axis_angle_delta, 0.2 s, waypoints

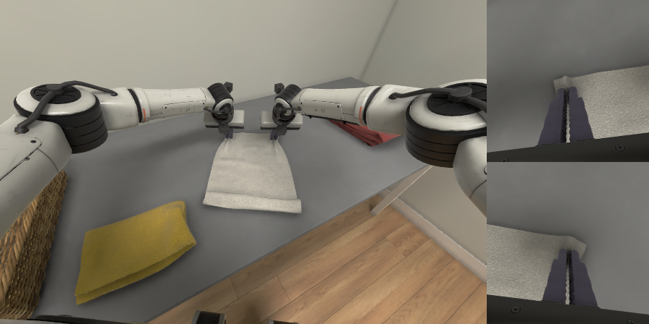R 728 -59 800, 52 4 -85, 8 -100 0, 5. L 719 123 800, 52 3 -85, 5 -100 0, 5. Base. Head 6 46. Camera 149 8 1235, 70 7 -72, 10 -100 0

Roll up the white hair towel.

right position: 0.0 0.1 -0.4; rotation: -0.28 0.96 -0.06 0.7; gripper: 0.5
left position: 0.0 -0.1 -0.4; rotation: 0.14 0.97 0.19 0.6; gripper: 0.5
base: 0.0 0.0 0.0
